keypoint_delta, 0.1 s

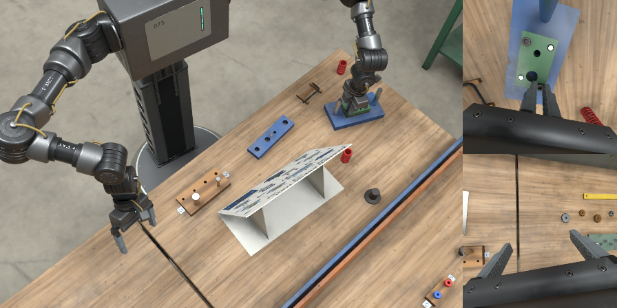R -251 1407 508, 12 91 -40, -58 -26 -77, 110. L 458 1611 1078, 0 100 0, 31 0 -95, 12. Base. Camera 1679, 1 88 48, 100 -1 0

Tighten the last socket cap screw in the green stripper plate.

R501500500 L501500499486499511514499491 B500500500
